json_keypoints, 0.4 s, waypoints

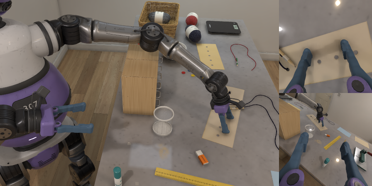R 462 74 295, 31 91 -26, 95 -30 6, 83. L 625 638 19, 37 17 -91, 40 -92 -1, 75. Camera 961 -136 836, -58 49 -65, 64 77 1
{"right": {"points": [425.4, -35.6, 327.0, 413.4, 89.7, 292.4, 511.3, 58.5, 298.2]}, "left": {"points": [580.1, 617.1, 128.5, 644.0, 594.6, 18.7, 605.8, 681.6, 19.7]}}

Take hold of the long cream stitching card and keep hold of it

{"right": {"points": [442.3, 50.2, 277.7, 439.6, 171.9, 233.8, 529.8, 136.3, 236.7]}, "left": {"points": [574.8, 604.7, 128.1, 617.0, 568.8, 11.5, 591.4, 660.3, 12.8]}}
